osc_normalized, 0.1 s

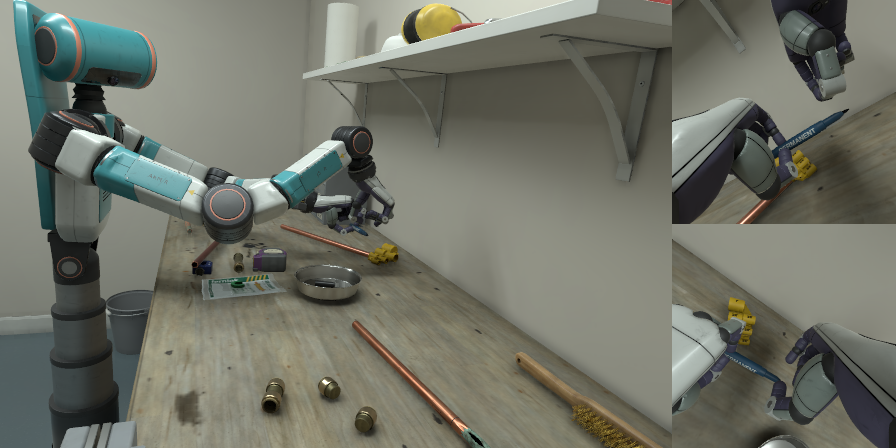R 683 -194 126, -17 12 -98, 98 1 -17, 12, tips 17 26 104, 17 70 105, 6 36 87, -8 32 78, -18 33 70. L 684 -115 97, 58 -13 -80, -82 -6 -58, 0, tips 18 -37 104, 19 -55 103, 7 -32 70, -8 -28 64, -17 -31 56. Camera 276 -1224 389, 29 93 -23, 96 -29 7

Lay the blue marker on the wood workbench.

[-0.009, 0.033, -0.043, -0.004, -0.001, 0.017, 0.74, 0.000, 0.000, 0.000, 0.000, 0.000, 0.000, 0.000, 0.000, 0.000, 0.000, 0.000, 0.000, 0.000, 0.000, 0.000, 0.000, 0.000, 0.000, 0.000, 0.000, 0.000, 1.00, 0.000, 0.000, 0.000, 0.000, 0.000, 0.000, 0.000, 0.000, 0.000, 0.000, 0.000, 0.000, 0.000, 0.000, 0.000]
